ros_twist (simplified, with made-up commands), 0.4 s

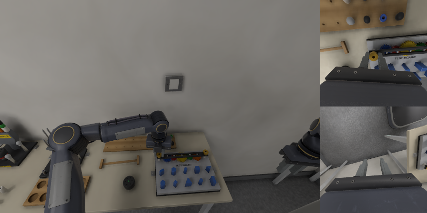R 268 -527 152, 0 0 -100, 21 98 0, 37. L 437 -40 73, 0 0 -100, -20 -98 0, 25. Base. Camera 59 -10 658, 79 -7 -60, -9 -100 0

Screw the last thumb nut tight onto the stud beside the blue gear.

right_twist: {linear: {x: 0.000, y: 0.000, z: 0.000}, angular: {x: 0.00, y: 0.00, z: 0.00}}
right_gripper: {position: 0.037}
left_twist: {linear: {x: -0.003, y: 0.000, z: 0.000}, angular: {x: 0.02, y: 0.00, z: 1.55}}
left_gripper: {position: 0.037}
cmd_vel: {linear: {x: 0.000, y: 0.000}, angular: {z: 0.000}}
